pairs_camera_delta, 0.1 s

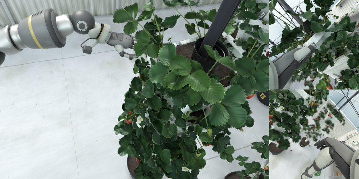R -45 315 407, -9 57 82, 95 -19 24, 81, tips 13 -10 103, 18 89 104, 3 90 105, -11 90 102, -24 88 86. L -15 -109 699, 30 57 77, -95 12 28, 35, tips 46 -77 58, 16 -120 82, 3 -129 86, -15 -122 82, -32 -104 71. Camera 644, 9 -57 -82

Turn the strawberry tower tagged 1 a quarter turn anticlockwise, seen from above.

R: position x=+0 y=+1 z=-1 rotation rx=+0.1 ry=+0.0 rz=+0.0 | L: position x=-8 y=+24 z=-19 rotation rx=+0.7 ry=-0.9 rz=-1.1 grip=+1 thumb thumb_x=+0 thumb_y=+1 thumb_z=-1 index index_x=+13 index_y=-1 index_z=-3 middle middle_x=+0 middle_y=+0 middle_z=+0 ring ring_x=+0 ring_y=+1 ring_z=+0 little little_x=+0 little_y=+0 little_z=+0
